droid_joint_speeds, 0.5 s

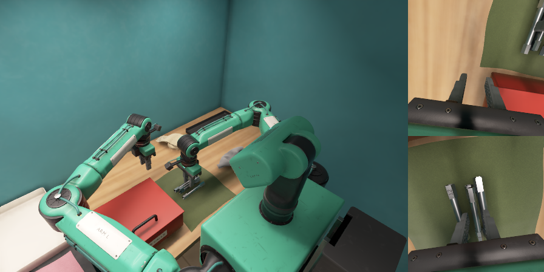R joints 93 34 -96 117 90 -85 -7, 483 -94 34, 0 0 -100, 100 -1 0, 26. L joints 94 19 -86 85 94 -95 -23, 624 27 118, 0 -1 -100, -100 -1 0, 34. Torso joints 551. Base. Camera -63 374 841, 56 -56 -61, -69 -72 3

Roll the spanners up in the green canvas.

[0.08, 0.06, 0.08, -0.02, 0.12, -0.09, -0.08, 0.73, -0.01, -0.01, 0.00, 0.01, -0.01, 0.01, 0.02, 0.69, 0.000, 0.000, 0.000, 0.000]
